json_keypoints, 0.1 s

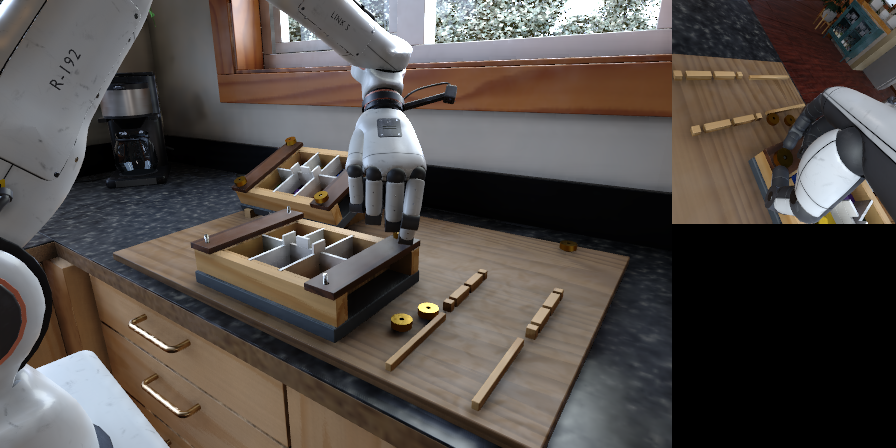R 585 2 87, 0 1 -100, -71 -71 -1, 14, tips 24 41 154, 25 92 157, 8 61 105, -14 57 94, -31 57 83. Base. Camera 76 -392 334, 65 68 -33, 72 -70 -3
{"arm": {"points": [585.0, 0.7, 206.6, 596.9, 14.4, 86.7, 572.7, -9.9, 86.5], "thumb": [24.2, 41.2, 154.3], "index": [24.7, 92.2, 156.8], "middle": [8.5, 61.3, 104.7], "ring": [-13.8, 57.0, 93.5], "little": [-31.0, 56.7, 83.0]}, "base": [0.0, 0.0, 0.000]}

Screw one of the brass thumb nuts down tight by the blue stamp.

{"arm": {"points": [584.0, 1.8, 207.9, 589.5, 17.5, 87.8, 578.5, -14.9, 87.9], "thumb": [24.4, 40.8, 155.1], "index": [24.7, 92.3, 155.9], "middle": [8.3, 61.6, 104.8], "ring": [-13.7, 57.1, 93.7], "little": [-30.1, 55.7, 83.6]}, "base": [-0.1, -0.2, 0.000]}
